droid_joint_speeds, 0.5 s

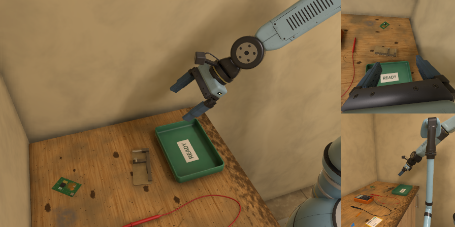R joints -21 2 49 129 32 4 122, 348 547 1090, 19 70 -69, 96 1 28, 91. Camera -290 813 1652, 71 -26 -66, -34 -94 1

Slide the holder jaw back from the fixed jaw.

[-0.88, 0.07, -0.82, -0.02, -0.23, -0.12, 0.33, 0.03]
